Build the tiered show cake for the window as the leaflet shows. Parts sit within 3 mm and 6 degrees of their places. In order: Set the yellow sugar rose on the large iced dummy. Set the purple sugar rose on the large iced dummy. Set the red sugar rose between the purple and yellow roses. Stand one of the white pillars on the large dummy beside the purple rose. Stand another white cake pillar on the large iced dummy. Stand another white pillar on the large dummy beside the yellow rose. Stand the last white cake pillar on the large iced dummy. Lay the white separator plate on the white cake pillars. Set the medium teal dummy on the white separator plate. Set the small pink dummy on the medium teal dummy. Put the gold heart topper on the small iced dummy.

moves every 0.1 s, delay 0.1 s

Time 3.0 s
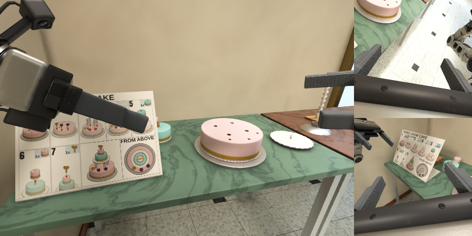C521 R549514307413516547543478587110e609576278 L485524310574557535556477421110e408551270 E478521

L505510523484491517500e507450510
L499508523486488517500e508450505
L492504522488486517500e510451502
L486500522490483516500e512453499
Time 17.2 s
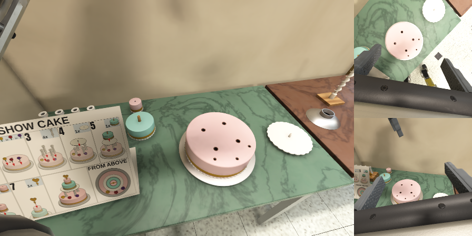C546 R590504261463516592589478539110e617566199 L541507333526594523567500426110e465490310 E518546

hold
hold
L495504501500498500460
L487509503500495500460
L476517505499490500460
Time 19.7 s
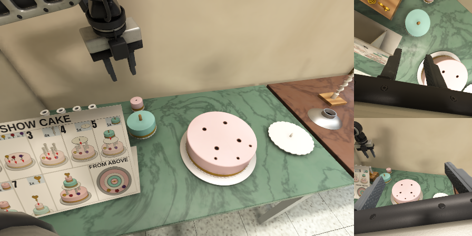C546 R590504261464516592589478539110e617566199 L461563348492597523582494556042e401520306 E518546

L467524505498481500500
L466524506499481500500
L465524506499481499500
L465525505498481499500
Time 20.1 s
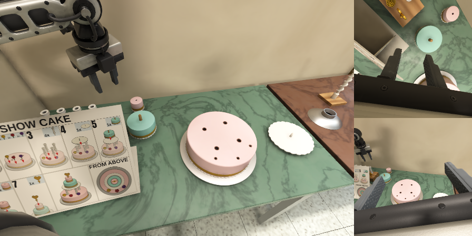C546 R590504261464516592589478539110e617566199 L446574350487598517563495578042e394525300 E518546

L465526505498482500500
L464527506498482500500
L464527506498481499500
L463529506499481499500
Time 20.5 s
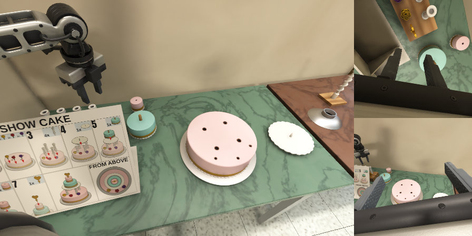C546 R590504261464516592589478539110e617566199 L430585352484598509538498592042e390529295 E518546

L462530506499481500500
L464531505499483500500
L469530505499485500500
L479524503499489500500
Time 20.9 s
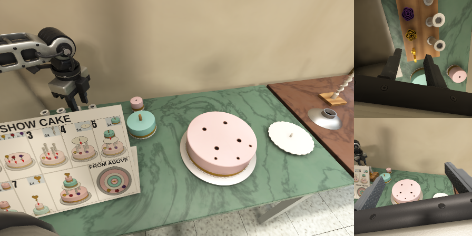C546 R590504261464516592589478539110e617566199 L415599355482598503513499599042e388532292 E518546

L489516502499493500500e501499503
L496507501
hold
hold
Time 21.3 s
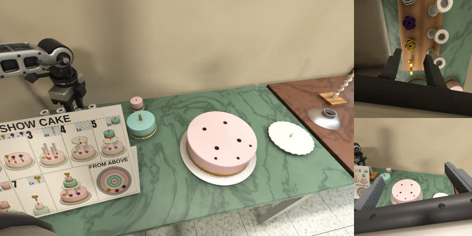C546 R590504261464516592589478539110e617566199 L412603355482598501506500600042e388531293 E518546

hold
L500503498
L500508497
L500517497
L500525498500501500500
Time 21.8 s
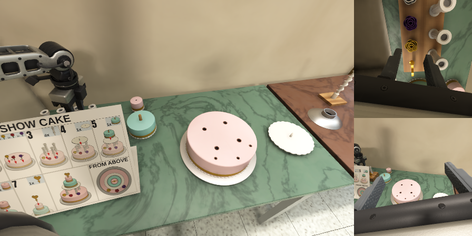C546 R590504261464516592589478539110e617566199 L412607354482598501507500600042e388532293 E518546

L500535499
L500540500
L500536501
L500527500
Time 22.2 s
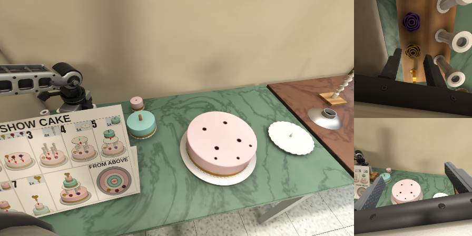C547 R590504261464516592589478539110e617566199 L412622354482598501507500600042e391536296 E518546

L500518500
L500512500
L500507500
hold
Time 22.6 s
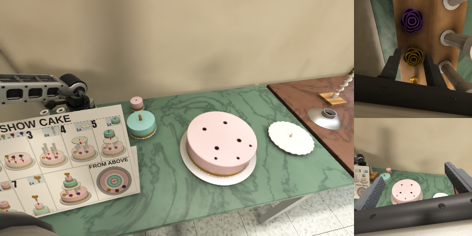C546 R590504261464516592589478539110e617566199 L412628354482598501507500600042e393539298 E518546

hold
hold
L500499501500500499484
hold
L500500500
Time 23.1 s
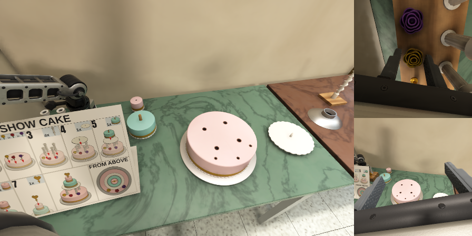C546 R590504261464516592589478539110e617566199 L412628354483599501507500600033e393539298 E518546

hold
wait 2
L500492500
L500484500
L500477500
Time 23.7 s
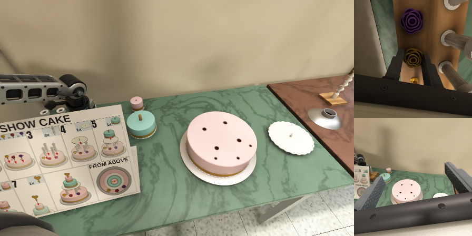C547 R590504261464516592589478539110e617566199 L412626354483599501507500600033e392537297 E518546

L501472500500501501500
L504464500500505501500
L508457501500509500500
L518455502500512500500
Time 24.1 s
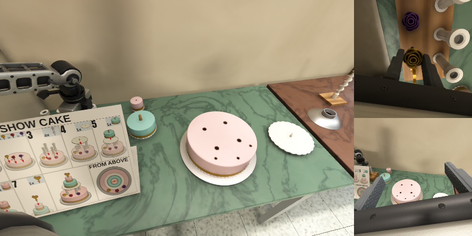C547 R590504261464516592589478539110e617566199 L413612354483598502512500599033e389534293 E518546

L529456503500514500500e503489505
L539462504500515500500e509489513
L546469503499516500500
L551477501499516500500
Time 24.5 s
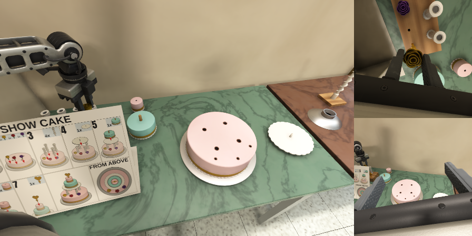C546 R590505261464516592589478539110e617567199 L427595356484598506533500594033e392530298 E518546

L553482501500517500500
L554487499500517500500
L556491496500517499500e526494522
L556495493500518500500e529493522
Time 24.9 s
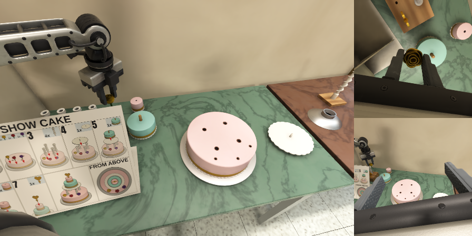C546 R590505261464516592589478539110e617567199 L450587355485598510556500583033e402528308 E518546

L555497491500518500500
L555499488500518500500
L555501486500518499500
L553504483500518499500
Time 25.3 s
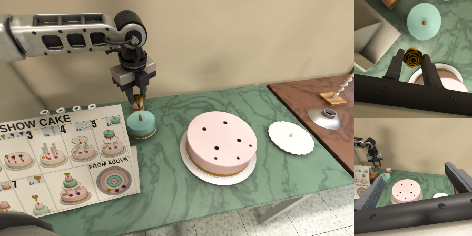C546 R590504261464516592589478539110e617566199 L475586351488598513577500564033e417526317 E518546

L552506480500518499500
L551507477500518500500
L550508475500517500500e540502511
L549510473500517500500e538500508
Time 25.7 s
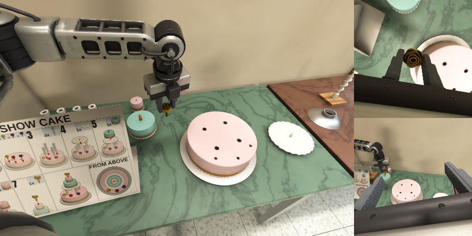C547 R590504261464516592589478539110e617566199 L497589342493598516591500541033e433528322 E518546

L547512471500516499500
L545513469499515500500
L543514469499515500500
L540516470500514499500
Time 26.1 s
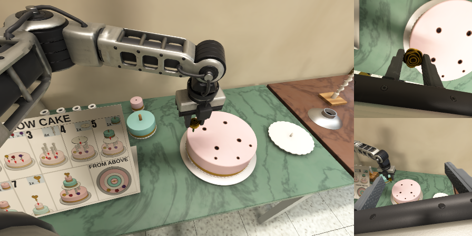C546 R590504261464516592589478539110e617566199 L518594329496599517598501518033e451530324 E518546

L534517473500512499500
L523515482500508500500
L512512489500504500500
L505506496500502499500
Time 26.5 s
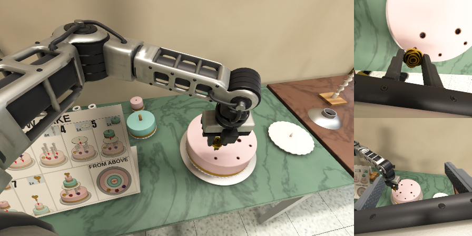C546 R590504261464516592589478539110e617566199 L531601319499599517600501502033e462534323 E518546

hold
hold
hold
L500505501
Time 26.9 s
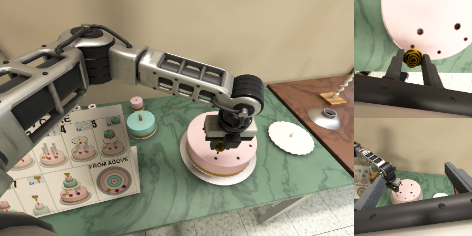C546 R590504261464516592589478539110e617566199 L531601318500599517600500501033e462535323 E518546

L500511502
L500517502
L501519501
L501517500
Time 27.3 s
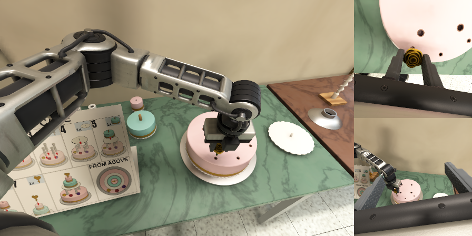C546 R590504261464516592589478539110e617566199 L531607319500599517600500501033e462538322 E518546

L500513500
L500513500
L500515500
L500512500
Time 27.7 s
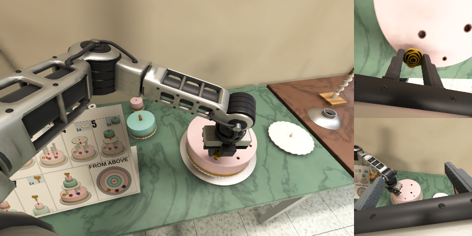C546 R590504261464516592589478539110e617566199 L532613319500599517600500501033e463542322 E518546

L500508500
hold
hold
hold
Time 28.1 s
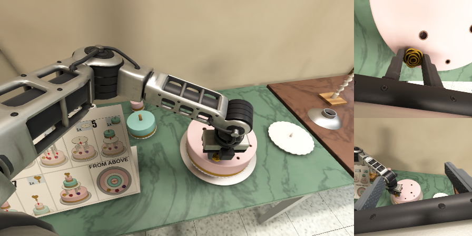C546 R590504261464516592589478539110e617566199 L532616319500599517600500501033e463543321 E518546

L500500500
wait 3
L500500500500500500510
hold
hold
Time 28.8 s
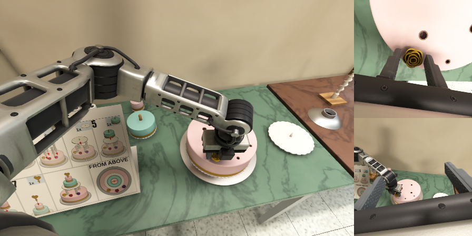C546 R590504261464516592589478539110e617566199 L532616319500599517600500501043e463543321 E518546

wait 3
L500497500
L500493500
L500486501
L499481502
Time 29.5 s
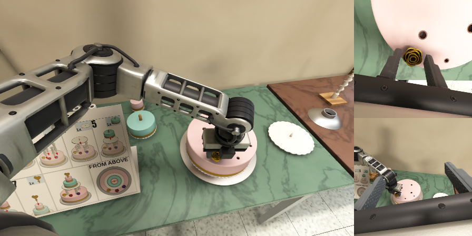C546 R590504261464516592589478539110e617566199 L532613319500599517600500501043e463541322 E518546

L493480508500497501500
L487481517500493501500
L478483529501490500500
L470485537501488500500
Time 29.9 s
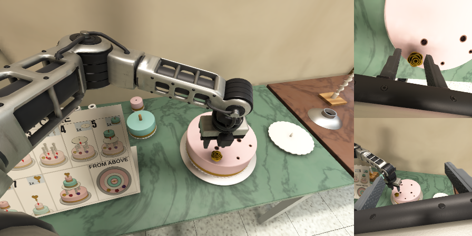C546 R590504261464516592589478539110e617566199 L526604327498598518599500510043e456536323 E518546

L466487541500486501500
L464488542501485501500
L462490540501485501500
L461491538501485501500
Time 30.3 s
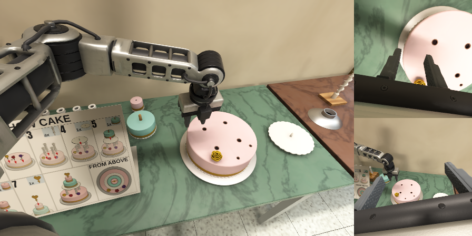C546 R590504261464516592589478539110e617566199 L510599344493598517595501532043e444533324 E518546

L459492536501484501500
L457492534501483501500
L454493531501483502500e476492496
L452494528501483502500
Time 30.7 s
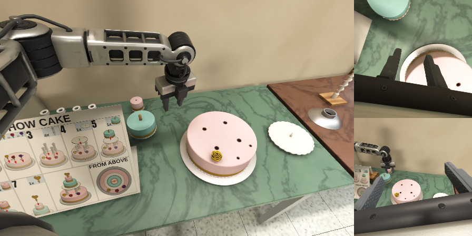C546 R590504261464516592589478539110e618566199 L491596359487598516584502554043e433531322 E518546

L450495523501482501500
L448496519501482501500
L446496514501482501500
L445497510501482501500
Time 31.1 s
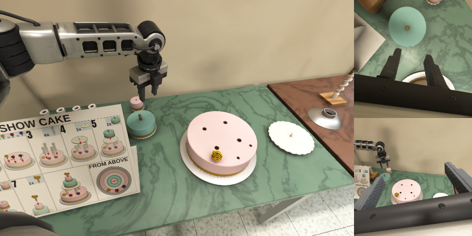C546 R590504261464516592589478539110e618566199 L468593368482597513566502575043e421530318 E518546

L445498504501483501500
L444499500501483501500
L444500496501483502500
L445502492501483502500
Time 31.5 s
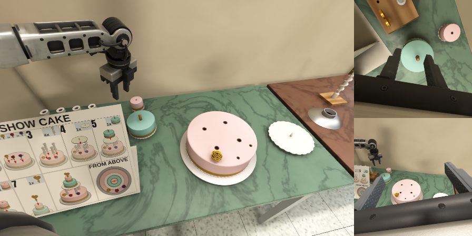C546 R590504261463516592589478539110e618566199 L444593368477597509544502590043e407530311 E518546

L446504487501483501500e470499478
L447505485501484501500e471498476
L448507483501484501500
L449509481500485501500
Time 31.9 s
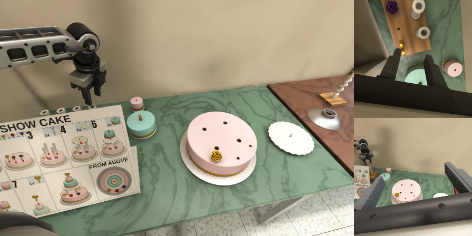C546 R590504261464516592589478539110e617567199 L420596362474597505520501598043e394530300 E518546

L450513479500486501500
L453518479501486501500
L462524483501487501500
L474531488500490501500
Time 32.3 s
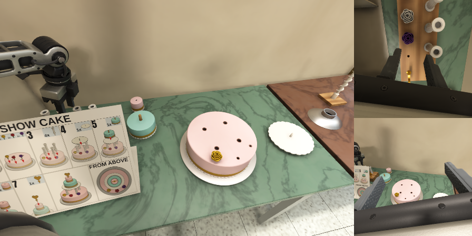C546 R590504261464516592589478539110e617567199 L401603353473596500499500600043e386532290 E518546

L487535494500494501500
L496535498
L500527500500500500500
L501517500
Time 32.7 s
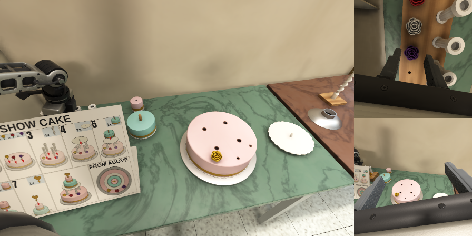C547 R590504261464516592589478539110e617566199 L397617351472596498494500600043e387535291 E518546

L501508500
hold
hold
L500506501
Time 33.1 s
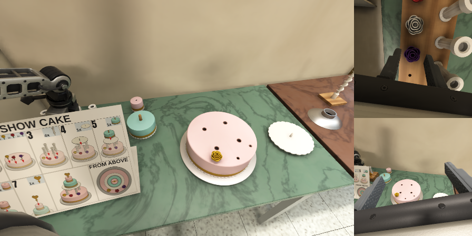C546 R590504261464516592589478539110e617566199 L397620351472596498494500600043e388536292 E518546

L501512501
L501516501
L500517500
L500514500
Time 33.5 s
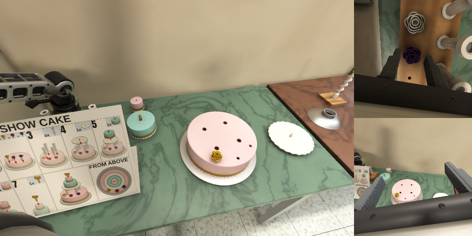C546 R590504261464516592589478539110e617566199 L397626352472596498494500600043e390538294 E518546

L500510500
hold
hold
hold
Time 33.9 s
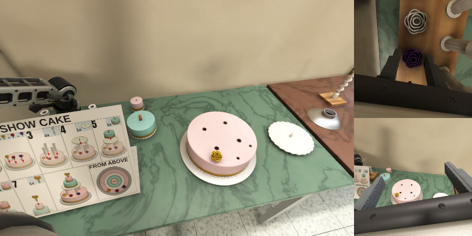C546 R590504261464516592589478539110e617566199 L397629352472596498494500600043e390538295 E518546

L500500500500500500483
hold
hold
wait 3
L500493500
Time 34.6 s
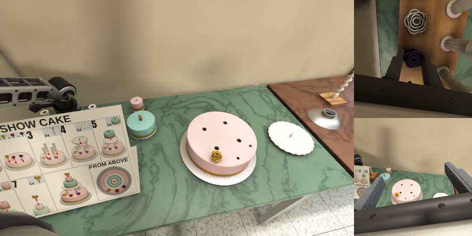C546 R590504261464516592589478539110e617566199 L397628352472596498494500600032e390538295 E518546

L500484500
L500477500
L501472500500501500500
L504464501500505500500
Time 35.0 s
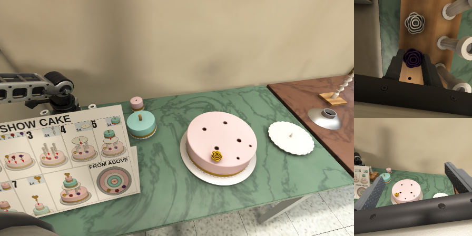C546 R590504261464516592589478539110e617566199 L397621352472596499494500600032e388536292 E518546

L509458503500510500500
L520457504500514500500e496489497
L531459506500516500500e501490503
L541465508500517500500e506492512
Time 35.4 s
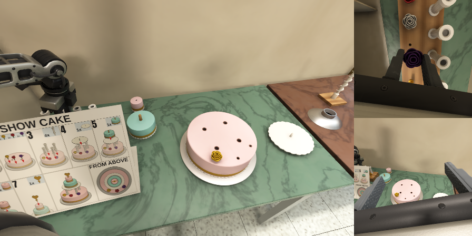C546 R590504261464516592589478539110e617566199 L404603353473596504511499599032e386531290 E518546

L547473508499517500500
L550479508499518500500
L552483507500518500500
L552487506500518500500
